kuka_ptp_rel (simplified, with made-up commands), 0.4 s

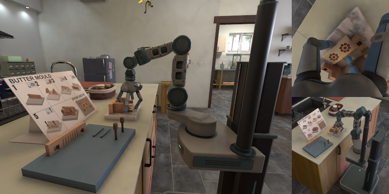R joints 45 -43 -10 125 2 62 -5, 457 -135 50, 6 -2 -100, 100 2 6, 59, tips 0 -39 157, 125 0 137, 0 39 157, -125 0 137. Torso joints 532. Base. Camera 283 723 323, 8 -97 -24, -100 -8 0

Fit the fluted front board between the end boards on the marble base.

PTP_REL {A1 2.66, A2 -1.36, A3 -8.44, A4 4.58, A5 -1.05, A6 6.30, A7 -0.37}
GRIP(59.6)
SET_thumb({thumb_x 0.0, thumb_y -1.1, thumb_z 1.0})
SET_index({index_x -0.9, index_y 0.0, index_z 0.9})
